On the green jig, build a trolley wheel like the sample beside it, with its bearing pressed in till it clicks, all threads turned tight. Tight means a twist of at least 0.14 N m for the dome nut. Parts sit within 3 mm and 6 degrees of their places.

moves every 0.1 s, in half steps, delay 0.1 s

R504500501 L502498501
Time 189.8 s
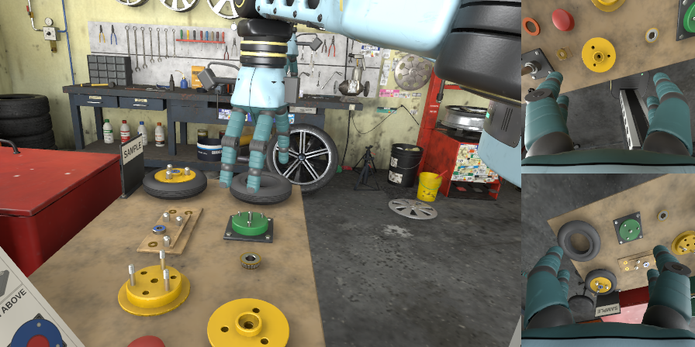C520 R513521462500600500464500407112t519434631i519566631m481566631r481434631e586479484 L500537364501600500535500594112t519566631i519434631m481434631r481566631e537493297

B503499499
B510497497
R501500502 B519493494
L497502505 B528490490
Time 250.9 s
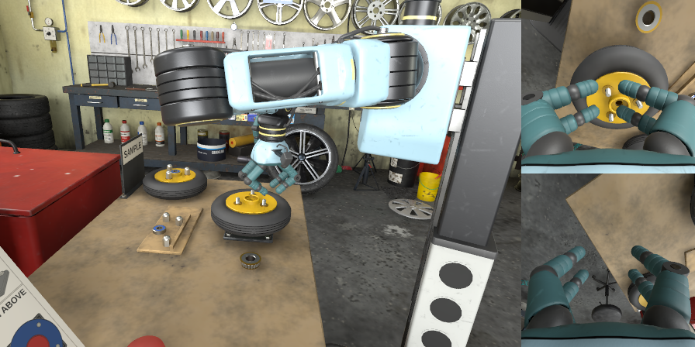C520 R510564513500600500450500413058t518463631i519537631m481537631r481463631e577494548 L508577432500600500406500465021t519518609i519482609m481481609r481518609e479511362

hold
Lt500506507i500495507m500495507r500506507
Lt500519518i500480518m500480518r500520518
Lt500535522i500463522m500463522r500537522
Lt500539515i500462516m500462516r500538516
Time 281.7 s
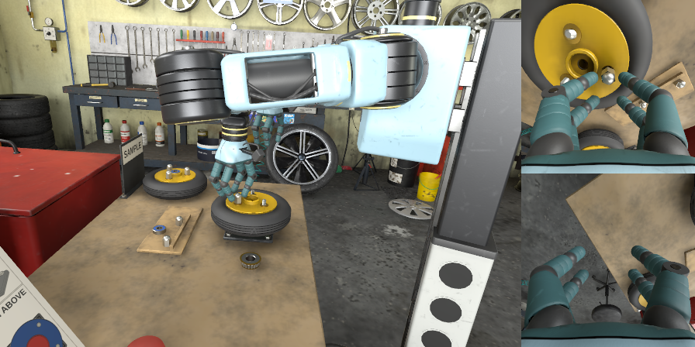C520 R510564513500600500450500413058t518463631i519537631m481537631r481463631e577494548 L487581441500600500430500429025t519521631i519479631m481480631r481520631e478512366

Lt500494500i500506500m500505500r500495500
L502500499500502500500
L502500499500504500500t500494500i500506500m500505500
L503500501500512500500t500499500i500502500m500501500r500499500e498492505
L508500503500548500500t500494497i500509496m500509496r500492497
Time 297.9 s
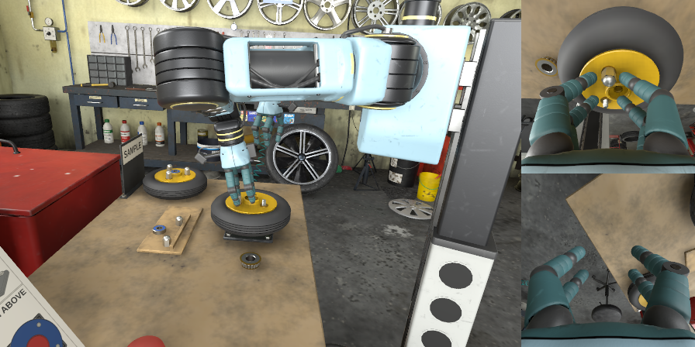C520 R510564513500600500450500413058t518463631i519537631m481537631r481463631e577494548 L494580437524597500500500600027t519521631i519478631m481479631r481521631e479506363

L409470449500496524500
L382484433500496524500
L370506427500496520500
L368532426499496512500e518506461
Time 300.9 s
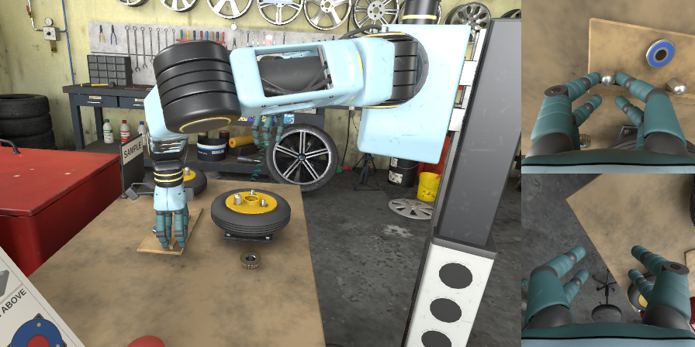C520 R510564513500600500450500413058t518463631i519537631m481537631r481463631e577494548 L457600418505600501493500600016t519516631i519483631m481484631r481517631e482511354

Lt500484493i500525488m500524488r500476489
Lt500480490i500531483m500529483r500471484
L502490499500498500500t500482491i500527485m500519489r500481489
L503472501500494500500t500483493i500525488m500516492r500485492
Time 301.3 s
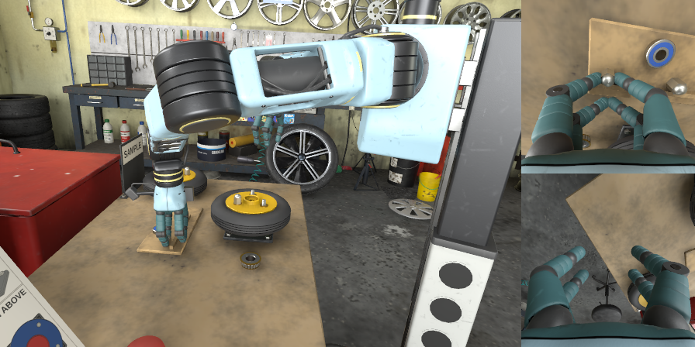C520 R510564513500600500450500413058t518463631i519537631m481537631r481463631e577494548 L457600418505600501493500600011t519513630i519486630m481495627r481506627e482511354

L508448503500480500500t500485494i500524489m500514493r500486493
L514422507500462500500t500486494i500523489m500513493r500487493
L538406516499440503500t500487494i500521490m500511494r500489494
L570398534497422508500t500488496i500519492m500509496r500491496
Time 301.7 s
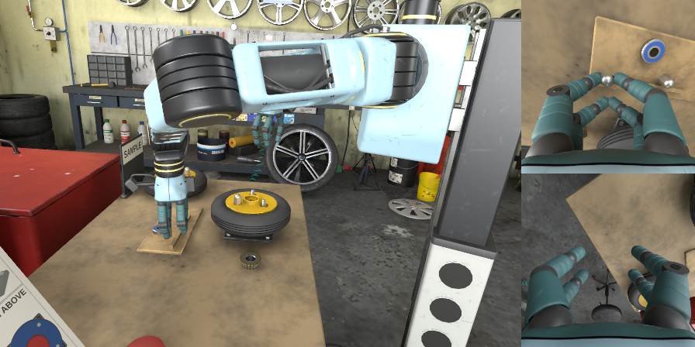C520 R510564513500600500450500413058t518463631i519537631m481537631r481463631e577494548 L458591418505600501479500598011t519513630i519486631m481495627r481506628e483507351

L602410550495410509500t500490496i500517492m500508496r500492496e493468510
L627434563496404506500i500517493m500507497r500493497e486476533
L642460571498400501500t500491497i500515494m500505498r500495498e477486555
L648478573499400498500t500492497i500514495m500504498r500496498e472494574
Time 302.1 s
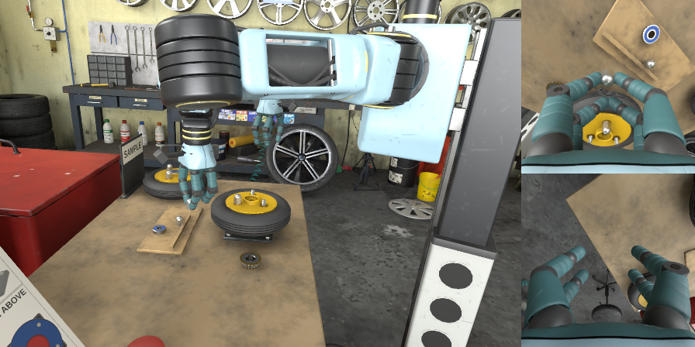C520 R510564513500600500450500413058t518463631i519537631m481537631r481463631e577494548 L474577427499600501433499574012t519513630i519486631m481495628r481507628e482503354

L642488571499404498500i500513495m500503498r500497498e471496590
L633492565499412498500t500493498i500512496m500502499r500498499
L613494554501428497500t500494498i500511496
L589496541501444497500
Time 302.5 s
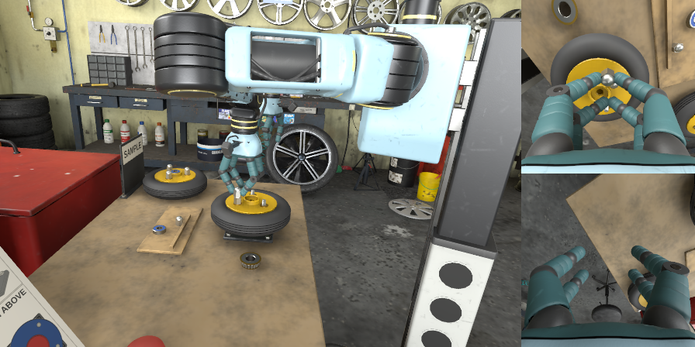C520 R510564513500600500450500413058t518463631i519537631m481537631r481463631e577494548 L495575437499600500406499534012t519514631i519485631m481494628r481507628e478502365

L558496526501464497500i500510496m500501500r500498500
L533498514501480497500r500499500
Lt500494498i500509497
Lt500495498m500501500r500500499
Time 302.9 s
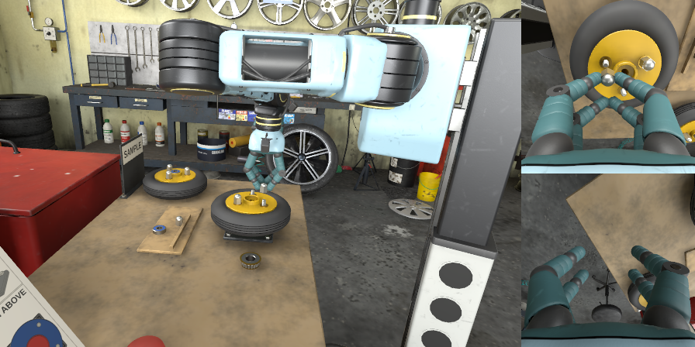C520 R510564513500600500450500413058t518463631i519537631m481537631r481463631e577494548 L507574443499600500400500508012t519514631i519485631m481494628r481508629e477503375

Li500508497m500499500
Lr500501500
L501500497m500500499r500499500
L500506489t500493498i500511496m500503499r500497500
L498514481t500492497i500513495m500505498r500495498
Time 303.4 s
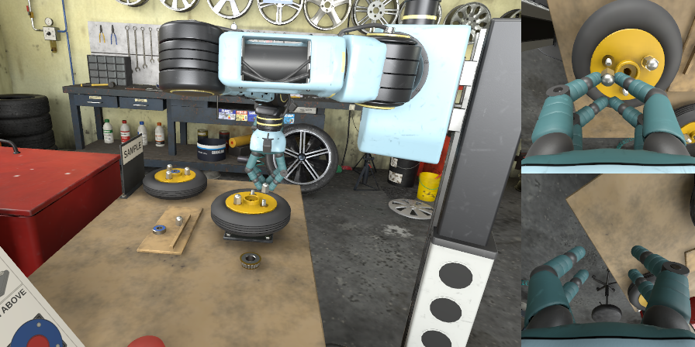C520 R510564513500600500450500413058t518463631i519537631m481537631r481463631e577494548 L507574443500600500400500507013t519514631i519485631m481493628r481508628e477504375

L498522481
L499526487t500493498i500512496m500503499r500497499
L500528496t500494498i500511496m500502499r500499499
L502526499i500510496m500501500r500499500
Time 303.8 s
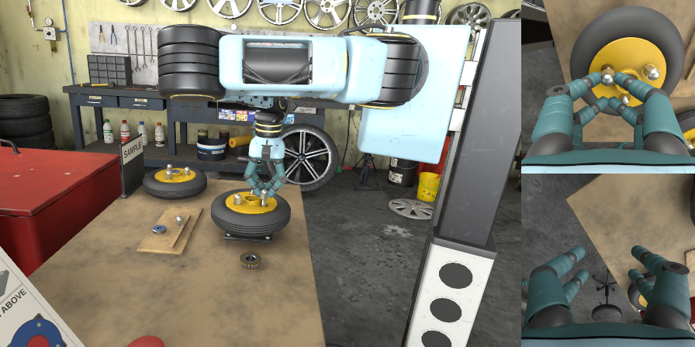C520 R510564513500600500450500413058t518463631i519537631m481537631r481463631e577494548 L506578441500600500400500507012t519514631i519485631m481494628r481507628e477505373

Lt500495498i500509497m500499500r500501500
Li500508497
L501502497t500496499m500499500r500501500
Li500509497m500501500r500499500
Lt500494498i500511496m500503499r500497499
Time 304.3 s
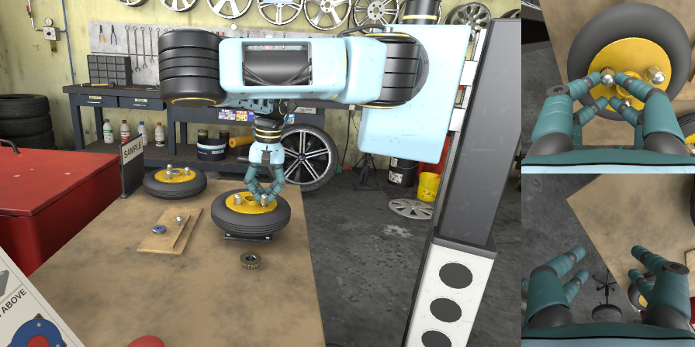C520 R510564513500600500450500413058t518463631i519537631m481537631r481463631e577494548 L507581441500600500400500507013t519514631i519485631m481493628r481508629e477507373

Lt500493498
L505500498500526500500
L513500494501570502500t500494498i500510496m500501499r500499499
L518502492501612502500t500495498i500509497e499486507
L520502486500634500500t500496498i500508497m500499500r500501500e498480505
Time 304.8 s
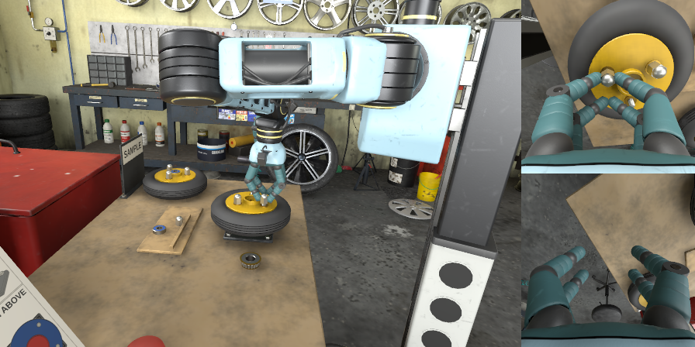C520 R510564513500600500450500413058t518463631i519537631m481537631r481463631e577494548 L508581441500600500404500529012t519514631i519485631m481494628r481508628e477506373

L519500483500642500500
L515500480500644500500t500493498i500510496m500502499r500498499
L510500478500644500500t500490496i500514494m500507497r500493497
L505500478500644500500t500487495i500518492m500511495r500489495
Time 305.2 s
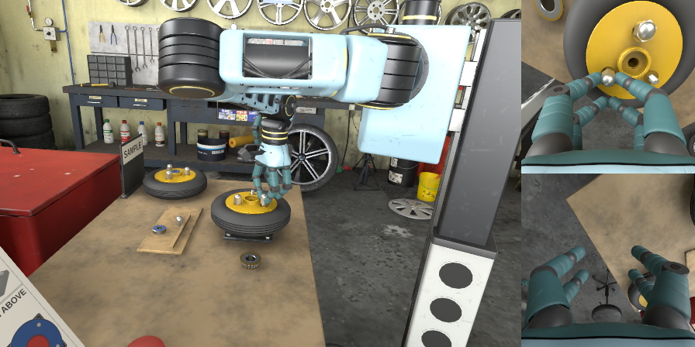C520 R510564513500600500450500413058t518463631i519537631m481537631r481463631e577494548 L510581438500600500457500590012t519514631i519486631m481493628r481508628e477503374

L500500476500644500500e503482483
L496500477500644500500t500489495m500508496r500492496e503480483
L492500477500644500500t500489496i500516493m500507497r500493497e503480479
L489500481500644500500e503484479
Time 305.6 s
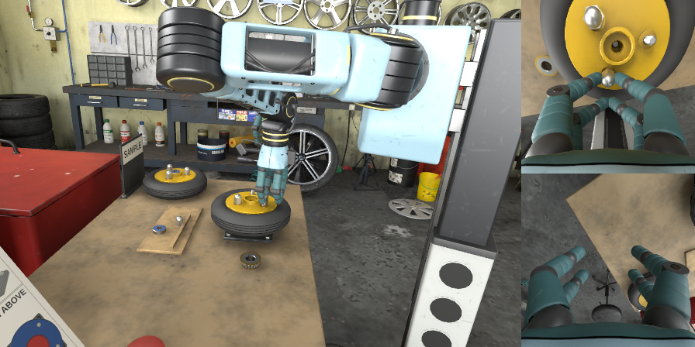C520 R510564513500600500450500413058t518463631i519537631m481537631r481463631e577494548 L510581435500600500539500592012t519514630i519486630m481495627r481507628e477501371

L485500482500644500500e504484480
L483500486500644500500e504484485
L481500491501644502500t500490496i500515494m500506497r500494497e504482494
L479500497501644502500t500491497r500494498
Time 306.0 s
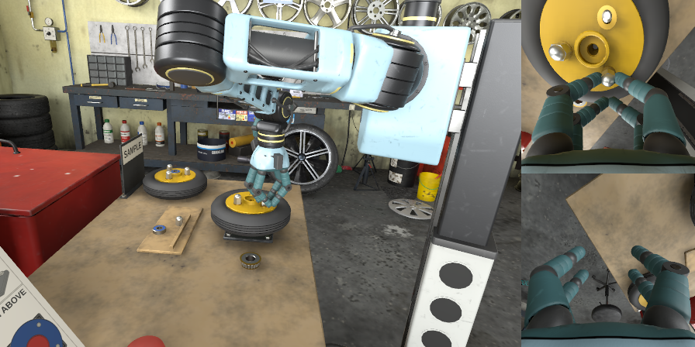C520 R510564513500600500450500413058t518463631i519537631m481537631r481463631e577495548 L508581432501600500595499531012t519514631i519486630m481495628r481507628e478498367

L478500501501644502500i500514495m500505498r500495498
L481500506498644501500
L483500510498644501500i500513495m500504498r500495498
L486500513500644500500t500492497r500496498
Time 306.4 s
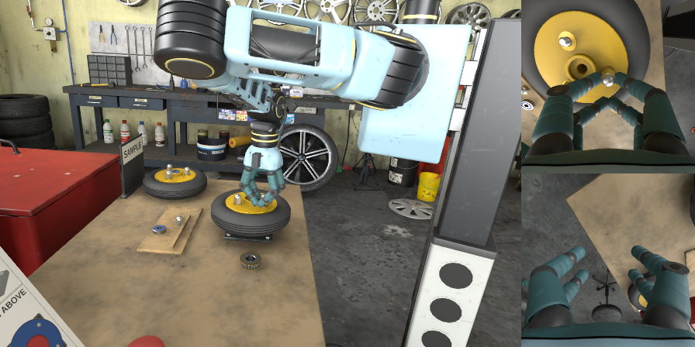C520 R510564513500600500450500413058t518463631i519537631m481537631r481463631e577494548 L504581433500600500580499441012t519514631i519486631m481495628r481507628e478495368

L490500516500644500500i500512496m500503499r500497499e498486521
L493500519500644500500t500493498i500511496m500502499r500498499
L497498517501620502500
L500500511501574502500t500494498i500511496m500502499r500498499
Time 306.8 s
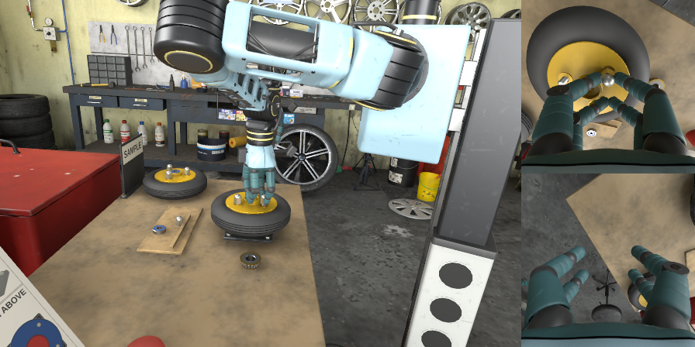C520 R510564513500600500450500413058t518463631i519537631m481537631r481463631e577494548 L502581436500600499520499402012t519514631i519485631m481494628r481507628e478494370

Li500510496m500501499r500499499
L502500499t500495498i500509497m500500499r500499500
L501500497500502500500i500508497m500499500r500501500
Lm500501500r500499500
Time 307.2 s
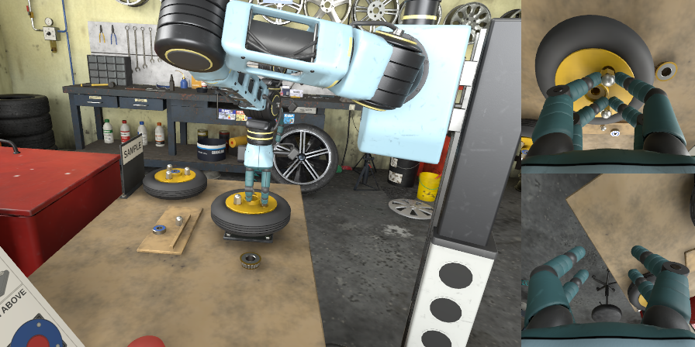C520 R510564513500600500450500413058t518463631i519537631m481537631r481463631e577494548 L502581437500600500497500400013t519514631i519485631m481493628r481508628e478493372

Lt499493498i500511496m500503499r500497499
Lt500494498i500510496
L502498499500498500500t500498500i500503499m500501500r500499500
L499496498t500501500i500499500m500498500r500502500
L499496498500496500500t500504500i500497500m500496500r500504500
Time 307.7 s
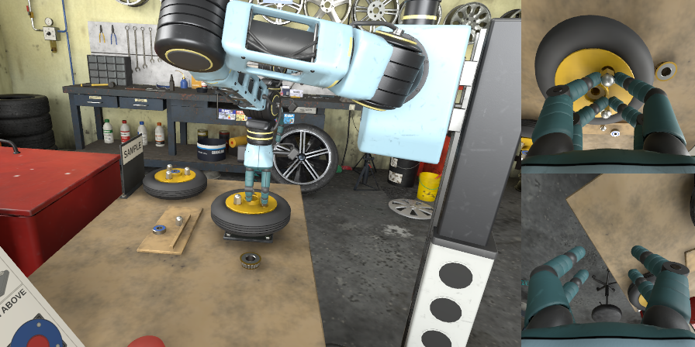C520 R510564513500600500450500413058t518463631i519537631m481537631r481463631e577494548 L502581437500600500498500400014t519514631i519485631m481494628r481508628e478493372

L501498497500488500500t500505500i500495500m500494500r500506500
L503500492500452500500t500506500i500495500m500491502r500508502
L506500484500408500500t500503500i500497500m500491502r500508502
L508500479500374500500m500492502r500507502e502506481
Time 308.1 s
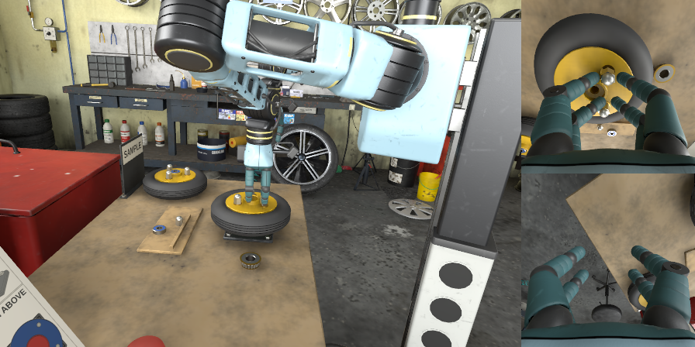C520 R510564513500600500450500413058t518463631i519537631m481537631r481463631e577494548 L502580436500600499506499400023t519519631i519480631m481488628r481513629e478493371

L512498479500360500500e502504481
L516498482500354500500m500497501r500503501e501506484
L519500485500352500500m500498501e500510487
L524500489500352500500e499512494
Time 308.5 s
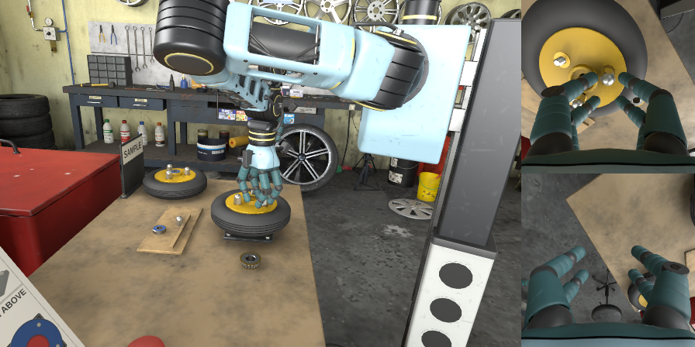C520 R510564513500600500450500413058t518463631i519537631m481537631r481463631e577494548 L504580433500600500581500442025t519520631i519479631m481481631r481520631e478495367

L524500494500352500500e498516496
L526498499500352500500e497516503
L524500504500352500500e496516511
L522500510500352500500e495514518
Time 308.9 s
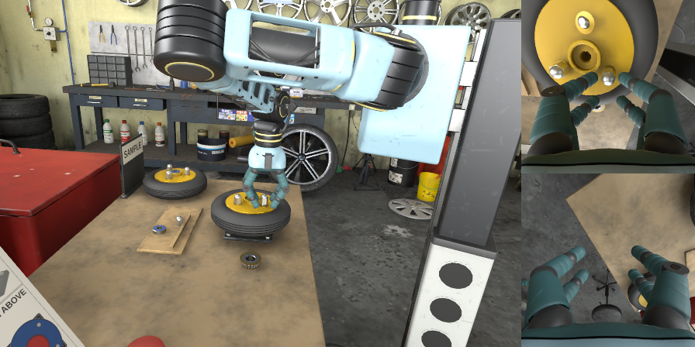C520 R510564513500600500450500413058t518463631i519537631m481537631r481463631e577494548 L507580432500600500599500514025t519520631i519479631m481480631r481520631e478497367

L521500512500352500500e495518518
L516498517500352500500e495518518
L514500520502352499500e497516521
L507498521502352499500
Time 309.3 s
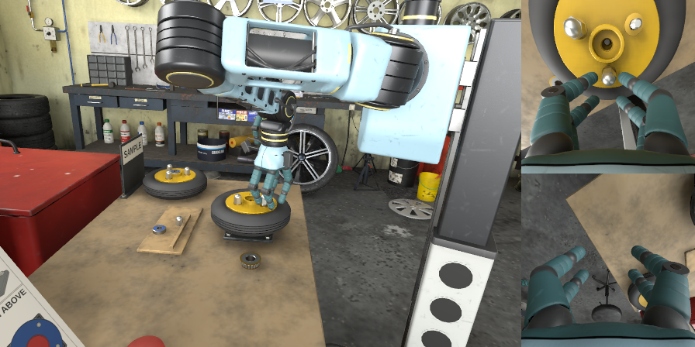C520 R510564513500600500450500413058t518463631i519537631m481537631r481463631e577494548 L510581434500600500553500585025t519520631i519479631m481480631r481520631e477500370

L501500522500352500500
L497500521500352500500
L494500520500352500500e498516514
L489500518500352500500e499512512
